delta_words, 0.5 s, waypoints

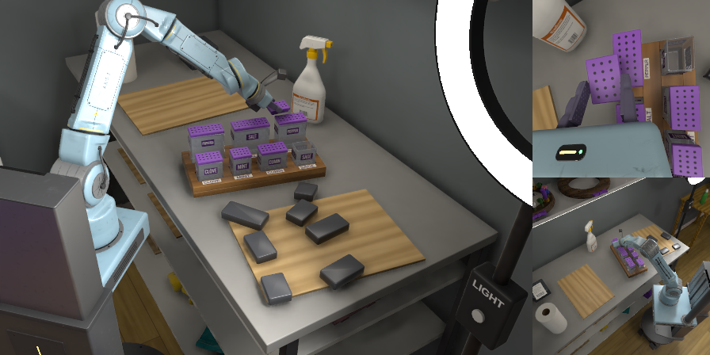R 57 770 1404, 67 67 32, 39 5 -92, 45. Base. Camera 936, 2 59 81, 100 -3 0

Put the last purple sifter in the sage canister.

R right 68 down 17 near 91 tipaway 3 cw 5 tipright 1 close 9 B500500500
